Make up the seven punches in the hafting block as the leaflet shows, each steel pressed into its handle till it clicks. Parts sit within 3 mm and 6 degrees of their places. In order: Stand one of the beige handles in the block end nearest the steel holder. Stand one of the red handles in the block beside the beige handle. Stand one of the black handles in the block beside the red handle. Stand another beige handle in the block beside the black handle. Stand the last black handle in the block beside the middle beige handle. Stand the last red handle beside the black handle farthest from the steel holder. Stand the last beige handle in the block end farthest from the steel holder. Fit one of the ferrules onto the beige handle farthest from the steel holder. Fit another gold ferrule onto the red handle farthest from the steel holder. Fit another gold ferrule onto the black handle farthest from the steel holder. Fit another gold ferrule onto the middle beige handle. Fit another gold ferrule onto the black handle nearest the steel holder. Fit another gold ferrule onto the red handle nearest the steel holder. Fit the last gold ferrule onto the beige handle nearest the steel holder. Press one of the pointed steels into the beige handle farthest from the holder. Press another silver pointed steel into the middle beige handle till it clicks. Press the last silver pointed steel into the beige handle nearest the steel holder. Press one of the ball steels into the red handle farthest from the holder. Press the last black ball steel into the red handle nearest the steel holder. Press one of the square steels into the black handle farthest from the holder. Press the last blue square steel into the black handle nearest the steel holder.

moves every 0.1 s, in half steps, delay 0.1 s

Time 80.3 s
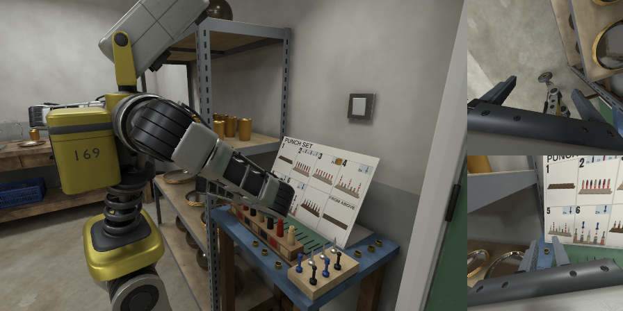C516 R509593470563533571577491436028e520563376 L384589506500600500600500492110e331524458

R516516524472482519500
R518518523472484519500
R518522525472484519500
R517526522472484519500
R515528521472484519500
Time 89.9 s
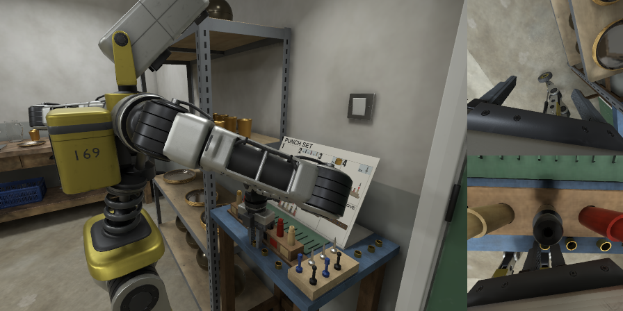C516 R512623410500600500570500429017e535546345 L384589506500600500600500492110e331524458

R500498500
R502486501
R499468506
R496452524
R493442543
R493436558
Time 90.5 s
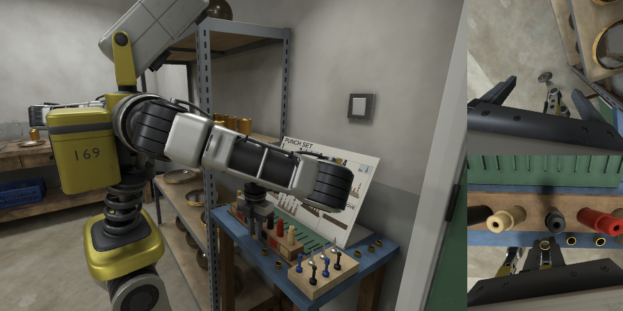C516 R512613415500600501570500429017e536543349 L384589506500600500600500492110e331524458

R492434566
R489438571
R490442574
R491448579500498500500
R489456582
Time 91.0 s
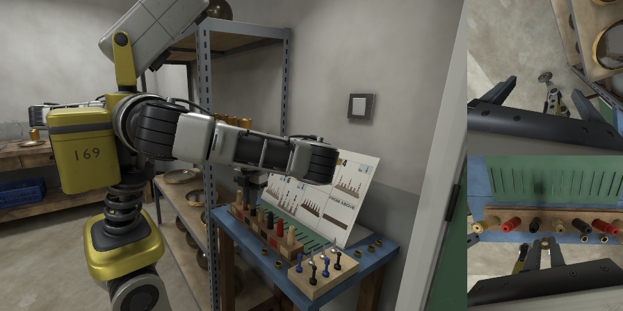C516 R509597435500600500570500429017e536538368 L384589506500600500600500492110e331524458

R489472578
R491486568
R495506542
R497520516
R499518502
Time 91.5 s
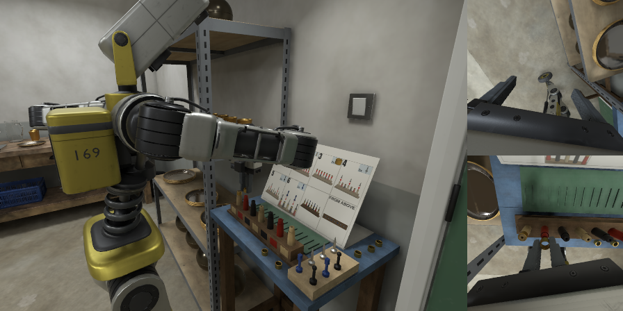C516 R507595449500600500571500429017e532537381 L384589506500600500600500492110e331524458

hold
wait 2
R501502498
R501506498
R500510500
R500512500
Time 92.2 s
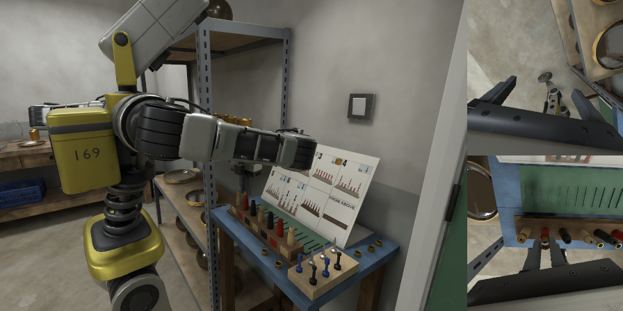C516 R507597449500600500571500429017e532538381 L384589506500600500600500492110e331524458

R500512500
R500512500
R500512500
R500512500
R500510500
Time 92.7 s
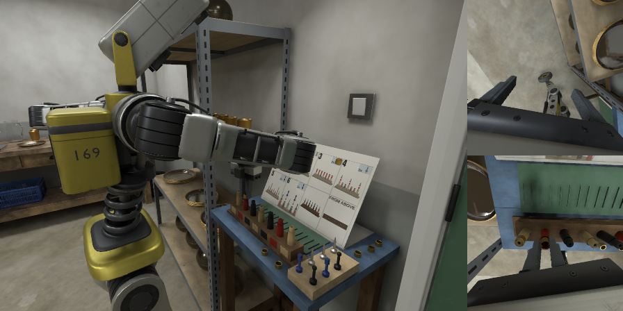C516 R507600449500600500571500429017e531540381 L384589506500600500600500492110e331524458

R500506500
hold
hold
R500500500500500500515
R500500500500500500510
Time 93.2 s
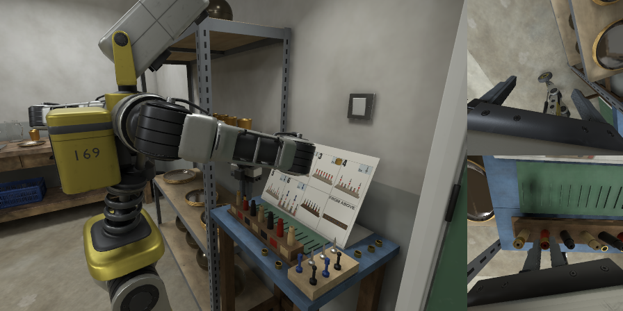C516 R507601449500600500571500429023e531540381 L384589506500600500600500492110e331524458

hold
hold
R500492500e503492499
R500476500e506478502
R504464486e511478489
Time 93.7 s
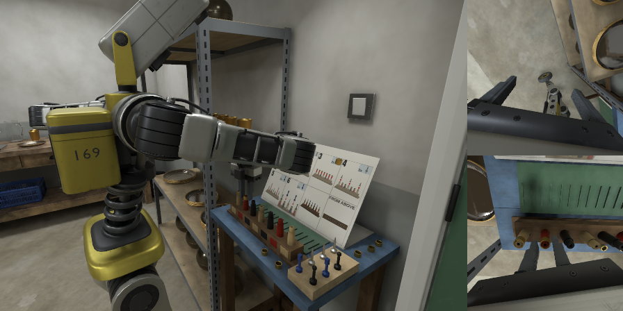C516 R507599449500600500571500429027e532538381 L384589506500600500600500492110e331524458

R510462456
R515474428
R520496411
R524516404
R522530401
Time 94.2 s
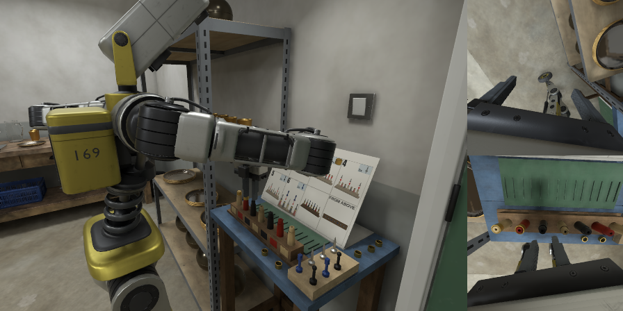C516 R512595430501600501571500429027e538536362 L384589506500600500600500492110e331524458

R522540403
R521548409
R520552413
R517554418
R516550433
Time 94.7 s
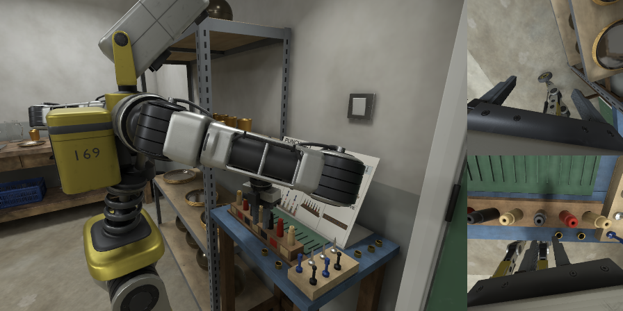C516 R517608405500600500571500429027e536539337 L384589506500600500600500492110e331524458

R508542460
R503530482
hold
hold
hold
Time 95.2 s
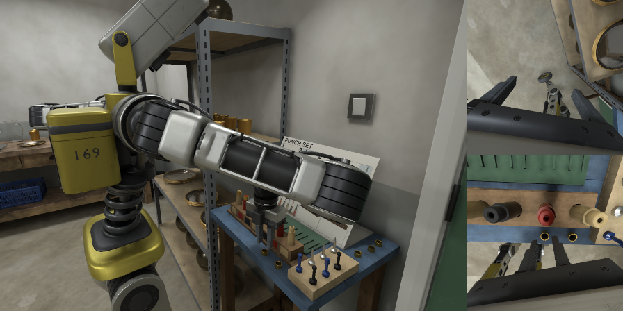C516 R518614399500600500571500429027e534540332 L384589506500600500600500492110e331524458

hold
R501512503499502502500
R501524503
R500532500
R498534499
R500528500
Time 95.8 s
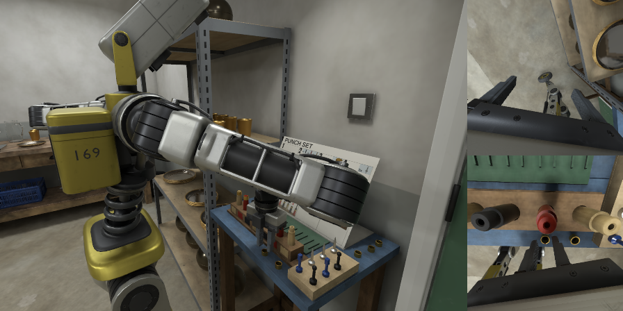C516 R518620400499600500570500429027e534543333 L384589506500600500600500492110e331524458

R500520500
R500510500
hold
R500500500
R500500500500500500472
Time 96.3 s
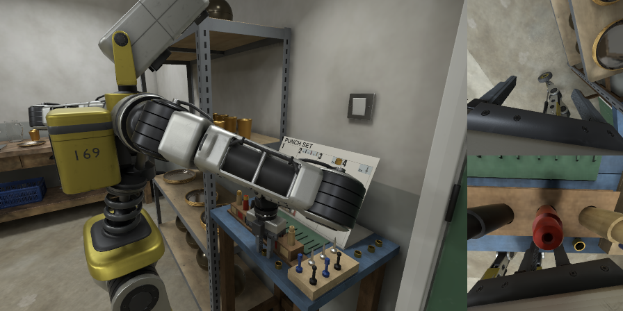C516 R518623400500600500570500429027e533544333 L384589506500600500600500492110e331524458

hold
hold
hold
R500498500
R499484502e504488500
R499468506e507480503
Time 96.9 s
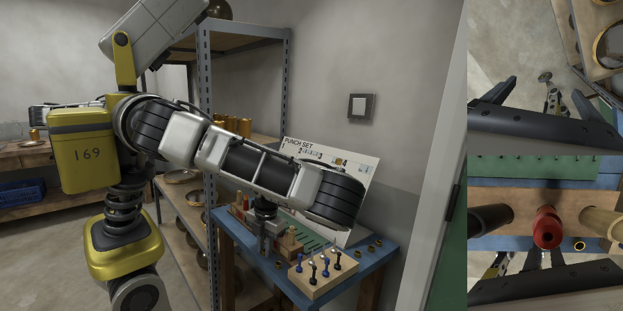C516 R518622400499600500570500429017e534543333 L384589506500600500600500492110e331524458

R499452523
R495440543
R492434560
R492436566
R492438570
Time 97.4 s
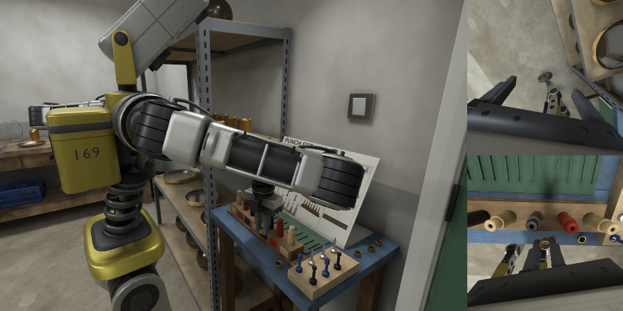C516 R517606412499600500570500429017e537539344 L384589506500600500600500492110e331524458

R490442574
R490448580
R489458582
R489470578
R491486568
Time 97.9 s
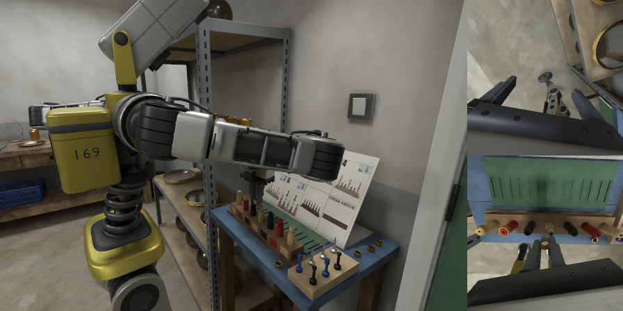C516 R514594433499600499570500429017e537535365 L384589506500600500600500492110e331524458

R495506542
R498520514
R499518502
hold
hold
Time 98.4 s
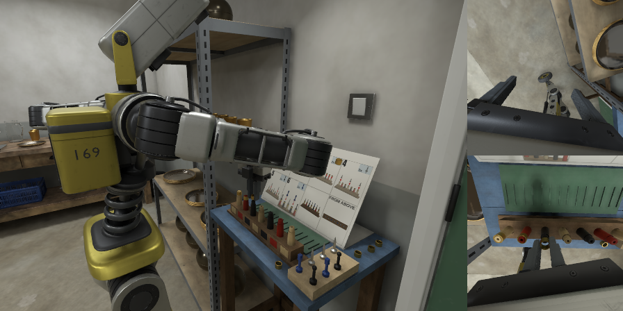C516 R513596439499600500570500429017e536537370 L384589506500600500600500492110e331524458

hold
R501502498
R501506498
R500510500
R500512500
R500512500
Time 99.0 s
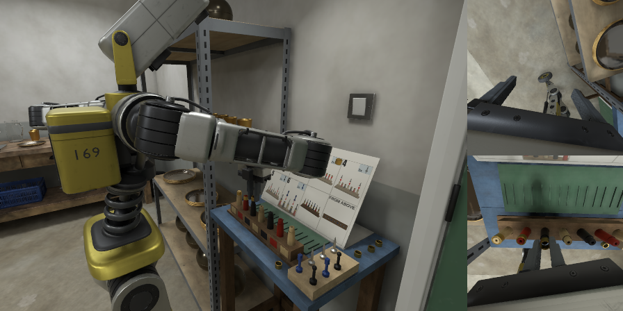C516 R513598438499600500570500429017e535538370 L384589506500600500600500492110e331524458

R500512500
R498512499
R498512499
R500510500
hold
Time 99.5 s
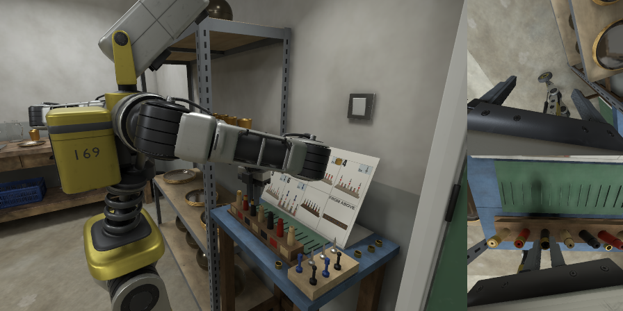C516 R513601438499600500570500429017e535539370 L384589506500600500600500492110e331524458

hold
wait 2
R500500500500500500514
R500500500500500500510
hold
R500488500
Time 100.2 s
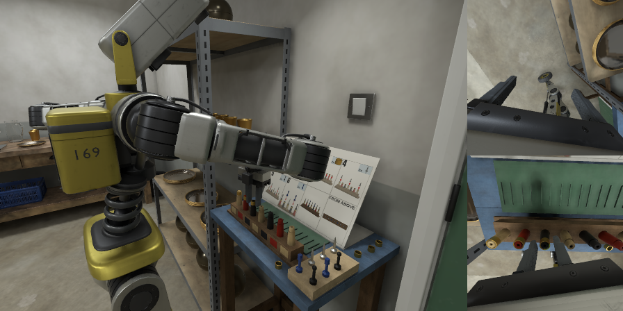C516 R513601438499600500570500429027e535539370 L384589506500600500600500492110e331524458

R501472498
R506462481
R511462455
R516478431e517480429
R521500415e513488414
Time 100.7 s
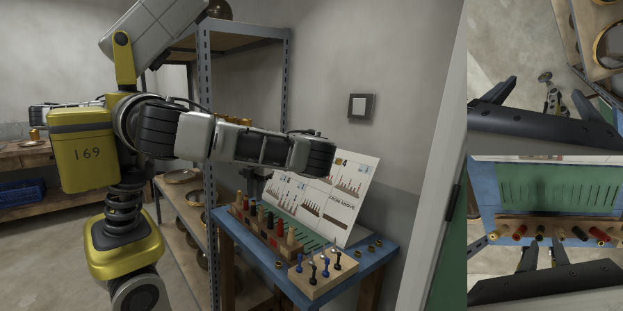C516 R515593432500600500570500429027e538535361 L384589506500600500600500492110e331524458

R523516410e505498406
R523522410e498502403
R522530412e492500407
R522536414498498499500
R521542415
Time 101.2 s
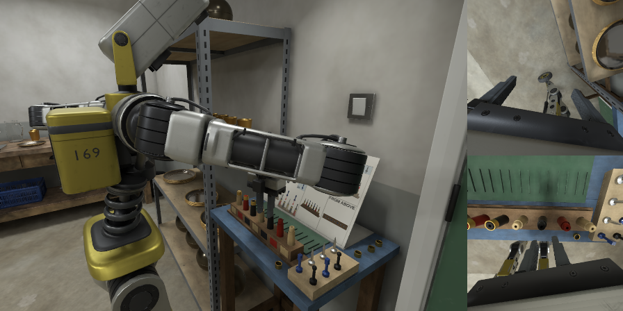C516 R521599408500600500570500429027e537534336 L384589506500600500600500492110e331524458

R519546419500500500500
R519548425
R517546433
R511538453
R506530476
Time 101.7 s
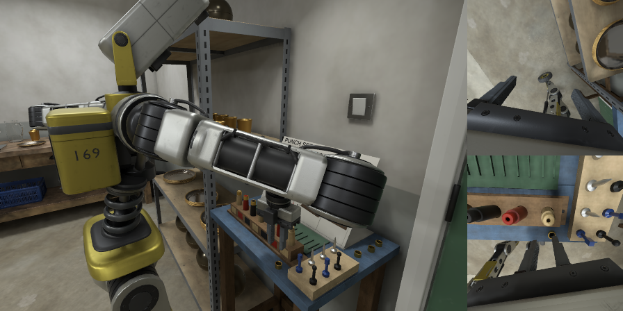C516 R526611388500600500571500429027e530535318 L384589506500600500600500492110e331524458

R502520494
hold
R500500500
hold
hold
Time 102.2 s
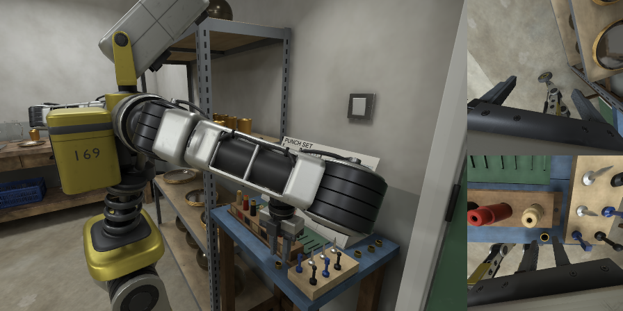C516 R526614386500600500571500429027e530536318 L384589506500600500600500492110e331524458

hold
R499510502
R499522502
R499532502
R500536500499500497500
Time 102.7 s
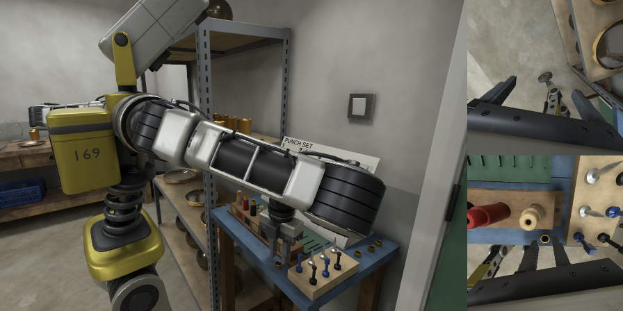C516 R526618386500600500571500429027e530537319 L384589506500600500600500492110e331524458

R500530500
R500520500
hold
R500502500
R500500500502500501472
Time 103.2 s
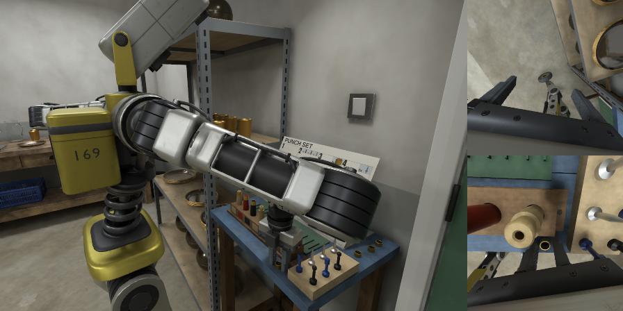C516 R526623386501600499571499429027e530540320 L384589506500600500600500492110e331524458

hold
R500500500500500500500
hold
R500498500
R499484502
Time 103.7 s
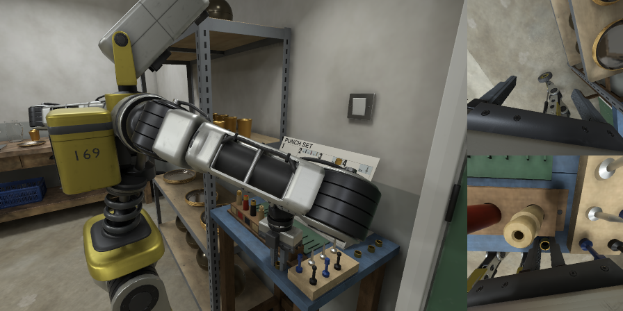C516 R526623386501600500571499429017e530539320 L384589506500600500600500492110e331524458

R499466508
R495450526
R492440549
R490436565e526486557
R487436573
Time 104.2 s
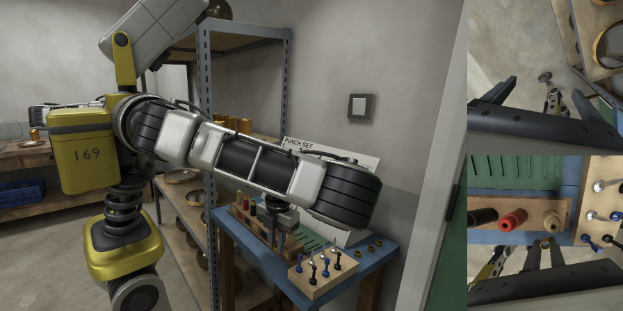C516 R525610396501600500571499429017e534536326 L384589506500600500600500492110e331524458

R487438577
R486442579
R486450583
R487458588
R486470583
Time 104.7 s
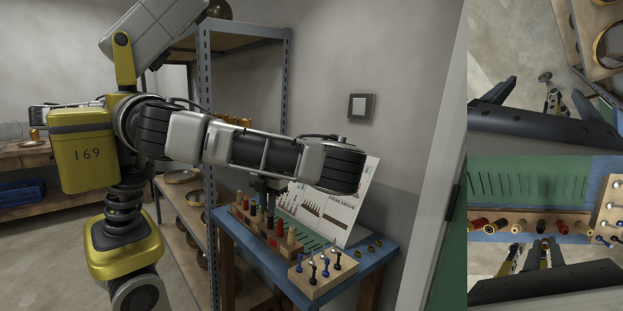C516 R521595418501600500570499429017e539534348 L384589506500600500600500492110e331524458

R487484573
R492506544502500501500
R497522518
R501520503
hold
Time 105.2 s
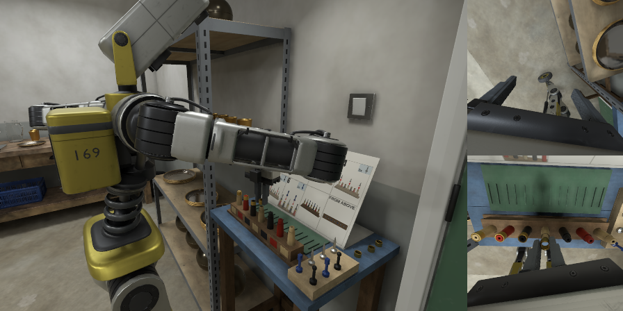C516 R519596428500600500571500429017e538536359 L384589506500600500600500492110e331524458

hold
hold
R500502500
R500506500
R498510499
R498512499
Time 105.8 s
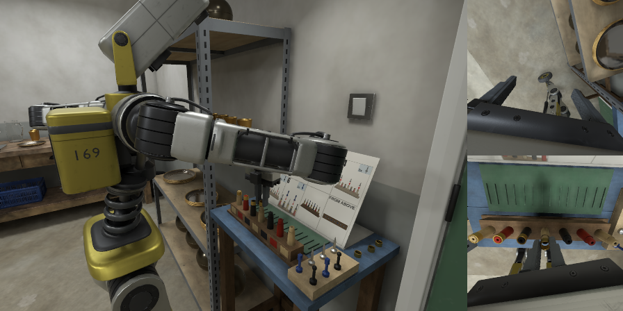C516 R519597428500600500571500429017e538536359 L384589506500600500600500492110e331524458

R500512500
R500512500
R500512500
R500512500
R500510500
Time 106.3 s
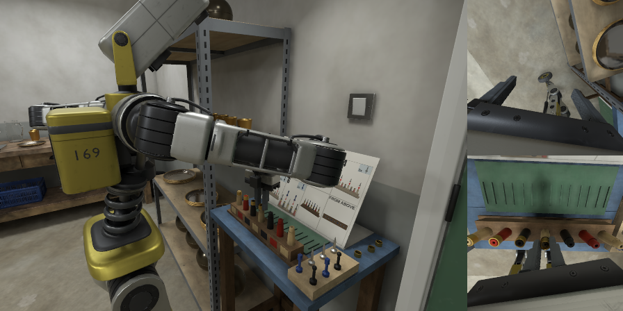C516 R519600428500600500571500429017e537538359 L384589506500600500600500492110e331524458

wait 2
R500500500
hold
R500500500500500500515
R500500500500500500510
R500498500
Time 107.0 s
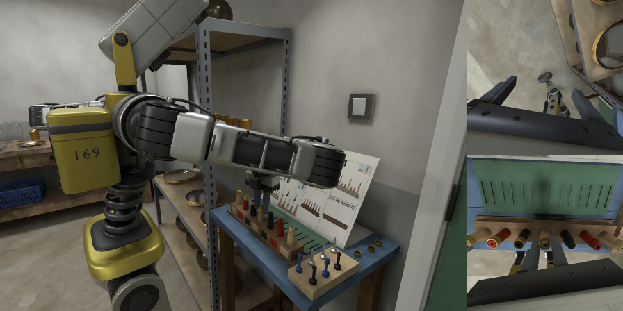C516 R519601428500600500571500429031e537538359 L384589506500600500600500492110e331524458

R500482500
R505464498
R530460487502504496500
R559466473504506495500
R581482463505508493500e506476446
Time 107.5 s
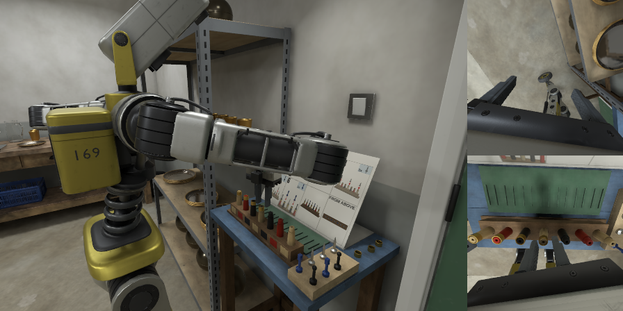C516 R523594426502600501569500428027e539534354 L384589506500600500600500492110e331524458

R592500457506510492500
R598510454506510492500
R598514454506510492500
R598518454506512492500
R597520456506512492500
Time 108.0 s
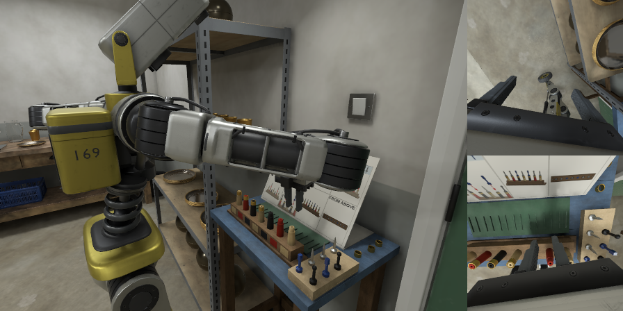C516 R549595414509599506562499422027e538532338 L384589506500600500600500492110e331524458

R597524456507510490500
R595528456508510491500
R595530456508510492500
R592532457506510492500
R584540462506510492500e497508497
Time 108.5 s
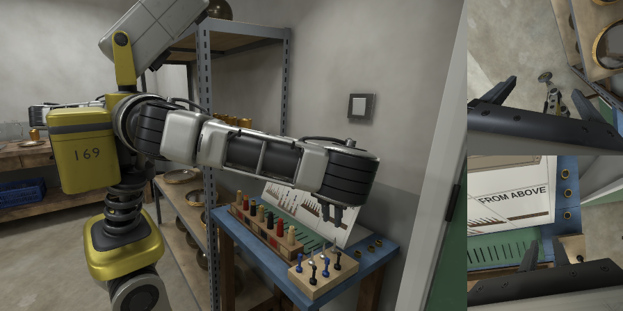C516 R575602402517598511554500416027e536534332 L384589506500600500600500492110e331524458

R571546467506508492500
R545544480
R518538494
R502524501
hold
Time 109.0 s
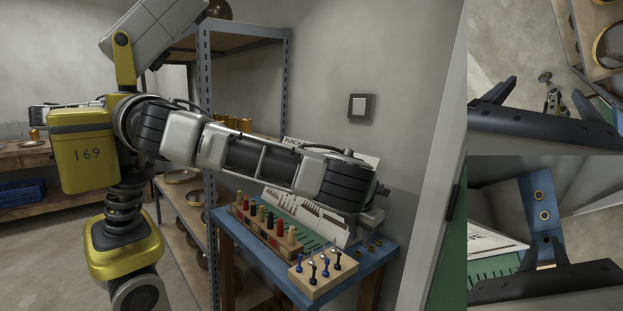C516 R588613396522597513550500414027e535538334 L384589506500600500600500492110e331524458

hold
hold
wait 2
R500510500
R502522501500502500500
R500532500
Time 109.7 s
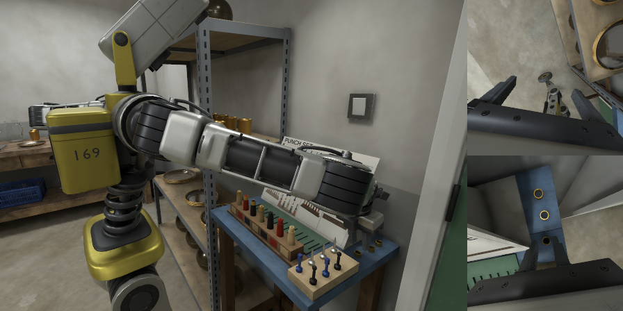C516 R588616396522597513550500413027e535539334 L384589506500600500600500492110e331524458

R500534500
R500528500
R500520500
hold
R500504500
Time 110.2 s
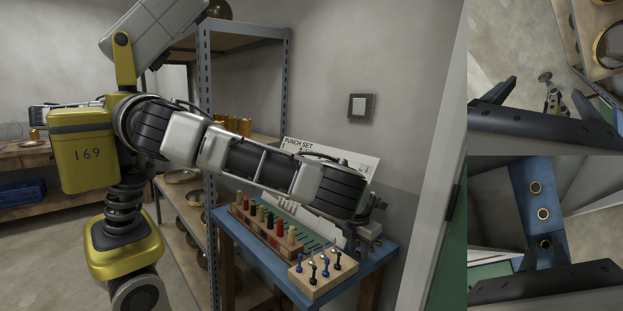C516 R588622396523597513550500413027e535542336 L384589506500600500600500492110e331524458

R500500500
R500500500500500500472
hold
hold
hold
R500490500
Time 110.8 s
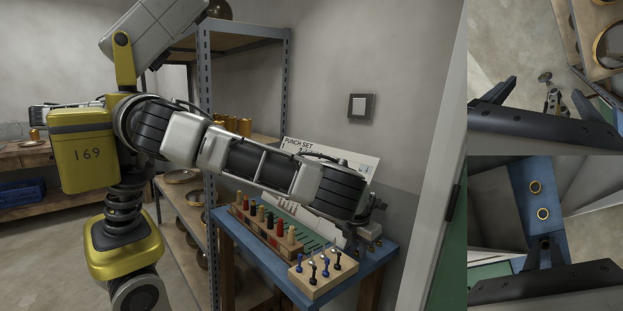C516 R588622396523597513550500413017e535542336 L384589506500600500600500492110e331524458

R500474500
R492454503
R477436508
R456434516
R433446524
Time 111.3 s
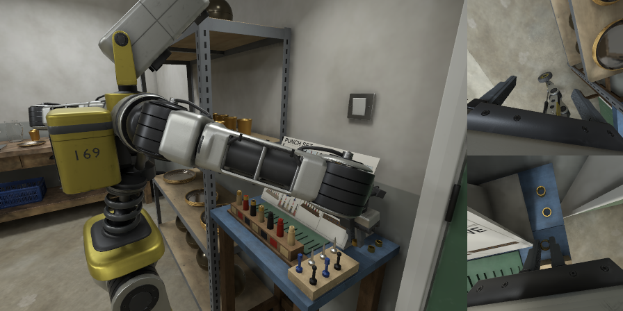C516 R583609398523596513550500413017e535537331 L384589506500600500600500492110e331524458

R418458528e500480485
R413462530e501482492
R411466532
R411470532
R411472532
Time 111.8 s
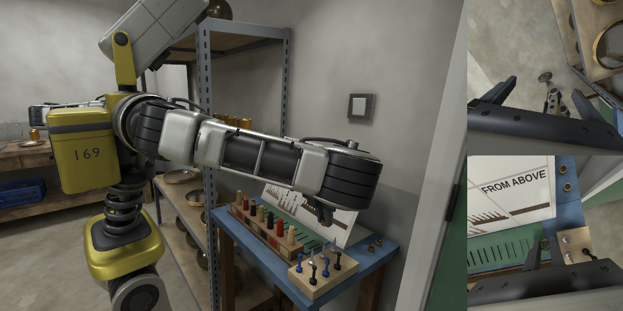C516 R560599406523596513550500413017e535533329 L384589506500600500600500492110e331524458

R411474532
R410478533
R410480533
R411484532
R416488529
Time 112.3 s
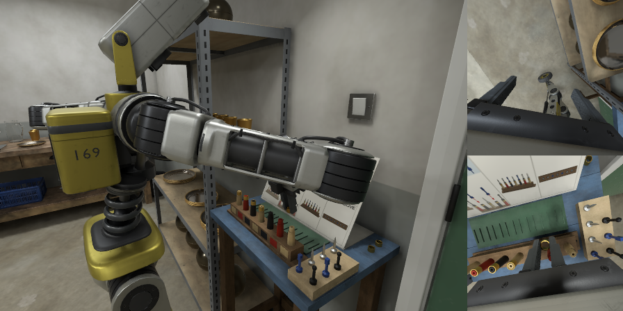C516 R535593415523597513550500413017e537534337 L384589506500600500600500492110e331524458

R436498523
R464514513
R487520505
R497512501
hold
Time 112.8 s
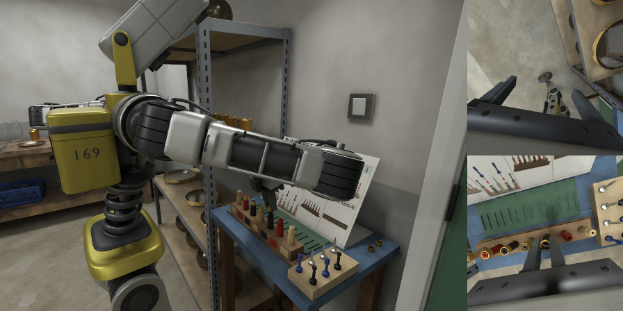C516 R526595418522597513550500413017e537537344 L384589506500600500600500492110e331524458

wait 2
R500502500
R502506501
R503510499
R503512499
R500512500
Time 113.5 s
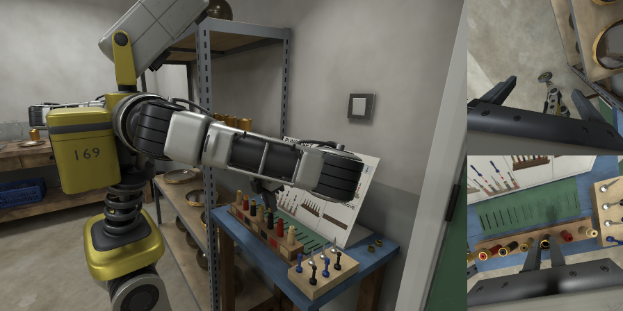C516 R526597418522597513550500413017e537538343 L384589506500600500600500492110e331524458

R499512502
R500512500
R500510500
R500510500
R500506500
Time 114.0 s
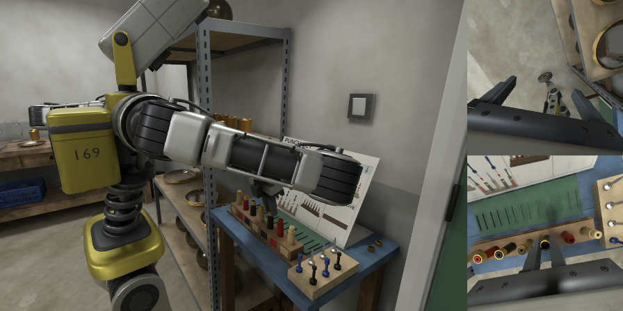C516 R526600418522597513550500413017e537539343 L384589506500600500600500492110e331524458

hold
hold
R500500500500500500514
R500500500500500500510
hold
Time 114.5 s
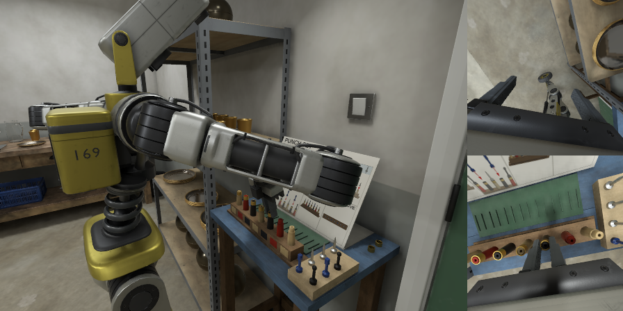C516 R526600418522597513550500413031e537539343 L384589506500600500600500492110e331524458

hold
R500490500e504488502
R500474500
R517458496502498496500
R548452490505496493500
